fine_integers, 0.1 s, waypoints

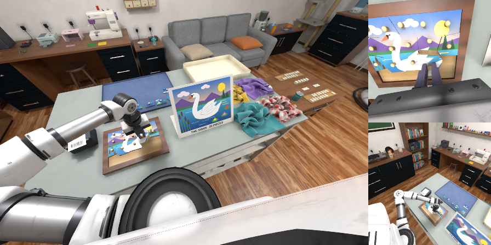R 603 127 74, 0 1 -100, 30 -95 0, 10. Base. Camera 242 -16 612, 59 -13 -80, -21 -98 0
60290,12702,7425,-31012,-4729,-80,1033,0,0,0

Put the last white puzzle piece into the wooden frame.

60036,12453,7425,-31031,-4725,-20,0,-15,-34,0
